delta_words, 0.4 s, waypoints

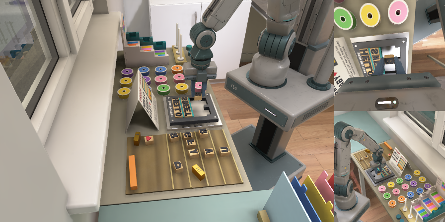R 105 565 758, -1 100 0, 100 1 9, 27. Base. Camera 633, -1 65 76, 100 2 0

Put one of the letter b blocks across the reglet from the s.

R left 1 down 3 away 20 tipaway 0 close 7 B500500501
